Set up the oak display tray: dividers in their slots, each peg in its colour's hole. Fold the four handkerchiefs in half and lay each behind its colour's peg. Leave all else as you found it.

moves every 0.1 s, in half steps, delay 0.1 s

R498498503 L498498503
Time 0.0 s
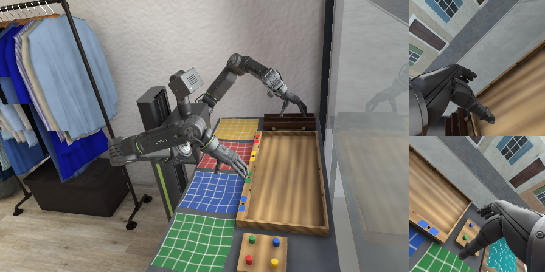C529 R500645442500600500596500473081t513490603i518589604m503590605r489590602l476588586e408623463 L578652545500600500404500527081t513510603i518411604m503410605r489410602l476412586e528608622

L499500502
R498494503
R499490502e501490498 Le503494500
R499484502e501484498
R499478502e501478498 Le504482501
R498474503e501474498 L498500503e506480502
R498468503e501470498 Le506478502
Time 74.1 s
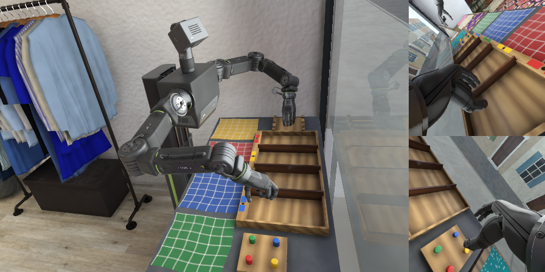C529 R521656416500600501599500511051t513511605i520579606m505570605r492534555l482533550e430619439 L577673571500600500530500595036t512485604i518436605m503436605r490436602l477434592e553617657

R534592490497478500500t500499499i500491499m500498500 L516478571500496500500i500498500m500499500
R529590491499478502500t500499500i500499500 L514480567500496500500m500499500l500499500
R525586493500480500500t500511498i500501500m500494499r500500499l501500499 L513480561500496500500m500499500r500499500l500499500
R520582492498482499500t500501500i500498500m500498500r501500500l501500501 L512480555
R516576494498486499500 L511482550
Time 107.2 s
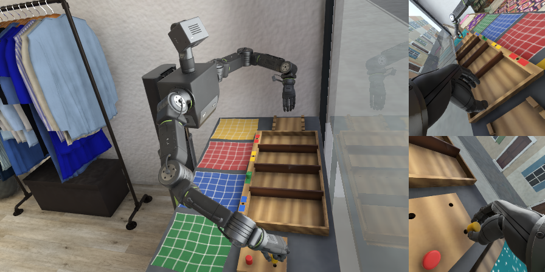C529 R524692394500600500599500516016t513525604i520554605m505554605r492533550l482533545e452642443 L583666593500600500527500596039t512486604i518435605m503435605r490434602l477433592e542612668

R499456532
R499456536
R498462543e460484494
R499470549501498498500
R500482554503494500500
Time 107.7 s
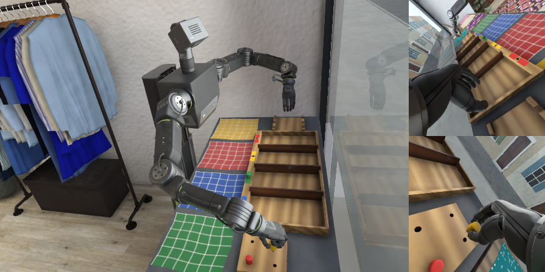C529 R524684402500600499599500517016t513525604i520554605m505554605r492533550l482533545e444639442 L583666593500600500527500596039t512486604i518435605m503435605r490434602l477433592e542613668

R501490560503490500500
R502496563502488501500
R501498567500486500500
R502498573500486500500
R501498577501486498500
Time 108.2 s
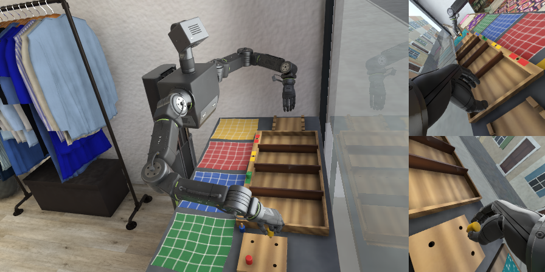C529 R525683413500600499597500524016t513525604i520554605m505554605r492533550l482533545e438638442 L583666593500600500527500596039t512486604i518435605m503435605r490434602l477433592e542613668

R502498583501484498500
R500500586503484500500
R502500590502482501500
R502500593502482501500
R501498597500482500500
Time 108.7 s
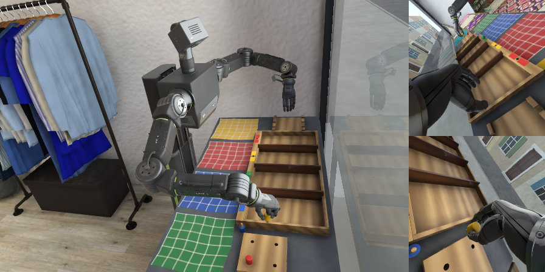C529 R526683430500600500594500535016t513525604i520554605m505554605r492533550l482533545e434637442 L583666593500600500527500596039t512486604i518435605m503435605r490434602l477433592e542613668

R502498600501482498500
R502498603501482498500
R503500606503482500500
R503500608502482501500
R502500610502482501500
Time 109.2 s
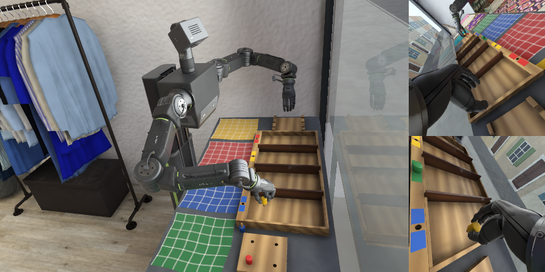C529 R526683451500600500589500546016t513525604i520554605m505554605r492533550l482533545e433638443 L583666593500600500527500596039t512486604i518435605m503435605r490434602l477433592e542613668

R502498610500482500500
R504498611501482498500
R504498611501482498500
R504498611501482498500
R502498610500480500500
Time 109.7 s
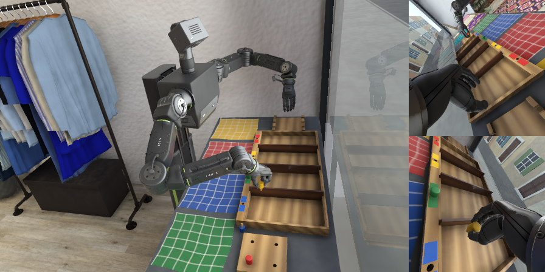C529 R527683473500600500583500556016t513525604i520554605m505554605r492533550l482533545e437644445 L583666593500600500527500596039t512486604i518435605m503435605r490434602l477433592e542613668

R502498610500480500500
R503498608500482500500
R502500607503482500500
R503498606503482500500e551538522
R502498603501482498500e555526515
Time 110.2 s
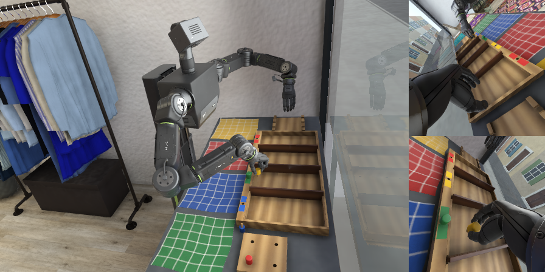C529 R528683495500600500575500567016t513525604i520554605m505554605r492533550l482533545e445653449 L583666593500600500527500596039t512486604i518435605m503435605r490434602l477433592e542613668

R503498598500484500500t501506499m500497499r500501499l500501500e559518513
R503498596500484500500e562512510
R501500592500484500500e563510511
R501500587501484498500e565504510
R501500584501484498500e566500508
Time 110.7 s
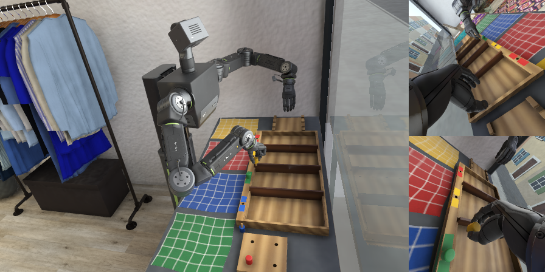C529 R529683514500600499567501575016t514525604i520554605m505554605r492534549l482534544e457656451 L583666593500600500527500596039t512486604i518435605m503435605r490434602l477433592e542612668

R501498580503484500500r500501499l500501499e566498511
R501498574502486501500e562504517
R501500570502488501500e558504519
R500504564500490500500e552504520
R500510562e545508523
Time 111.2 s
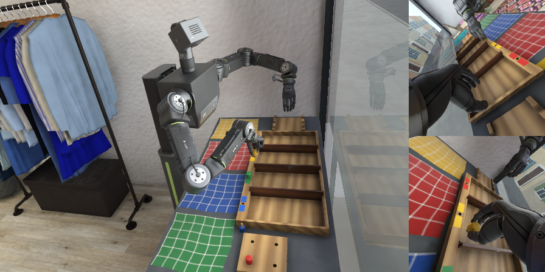C529 R530684529500600500559500580016t514525604i520554605m505554605r492535548l482535544e470656455 L583666593500600500527500596039t512486604i518435605m503435605r490434602l477433592e542612668

R499520556
R500526552
R499530546
R498528540
R497520528501500498500
